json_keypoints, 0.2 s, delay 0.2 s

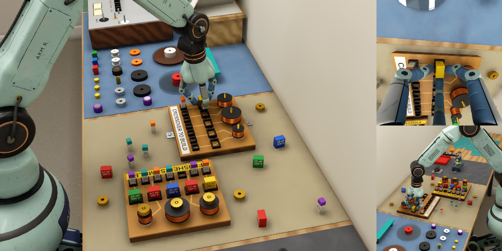R 451 198 44, 10 3 -99, 89 -45 8, 24, tips 0 -21 146, 17 12 146, -16 10 145. Base. Camera 224 -832 809, 14 77 -63, 98 -21 -5
{"arm": {"points": [438.8, 195.0, 163.4, 431.1, 208.4, 42.4, 470.2, 188.4, 45.7], "thumb": [0.0, -21.0, 146.0], "index": [17.1, 11.6, 146.3], "middle": [-15.7, 9.5, 145.3]}, "base": [0.0, 0.0, 0.000]}

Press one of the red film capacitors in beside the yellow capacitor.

{"arm": {"points": [439.6, 189.6, 184.6, 430.7, 203.6, 63.5, 472.3, 182.4, 67.0], "thumb": [0.0, -21.5, 147.0], "index": [18.2, 11.5, 146.3], "middle": [-18.4, 10.7, 146.7]}}
